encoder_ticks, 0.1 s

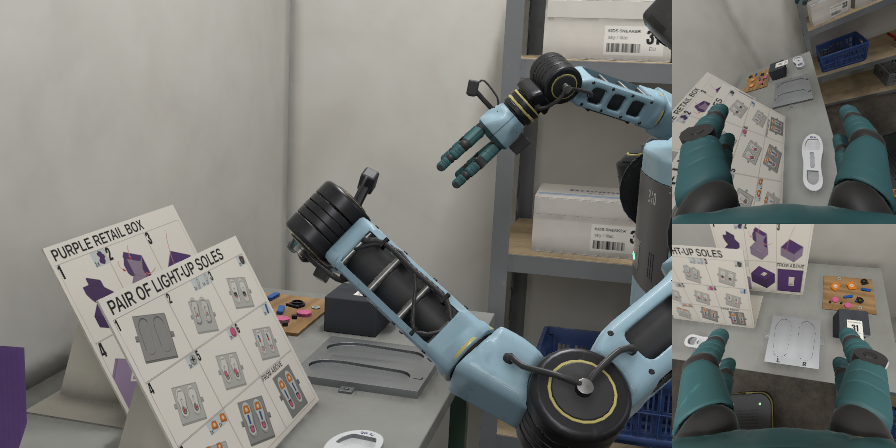R joints 76 123 -41 143 -77 65 -57, 370 -364 376, 71 -1 -70, -4 -100 -2, 112, tips 19 -66 131, 19 66 131, -19 66 131, -19 -66 131. L joints 49 38 -28 95 112 -78 18, 502 74 317, 0 -93 -37, -92 14 -36, 112, tips 19 66 131, 19 -66 131, -19 -66 131, -19 66 131. Torso joints 717. Base. Camera 385 1260 592, 11 -98 -19, -99 -12 3
2915,3451,1581,3677,1171,2787,1400,112,19,-66,131,19,66,131,-19,66,131,-19,-66,131,2603,2478,1726,3131,3319,1162,2248,112,19,66,131,19,-66,131,-19,-66,131,-19,66,131,717,0,0,2048

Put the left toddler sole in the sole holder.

2913,3449,1582,3675,1172,2789,1400,112,19,-66,131,19,66,131,-19,66,131,-19,-66,131,2603,2478,1726,3130,3319,1161,2248,112,19,66,131,19,-66,131,-19,-66,131,-19,66,131,717,0,0,2048
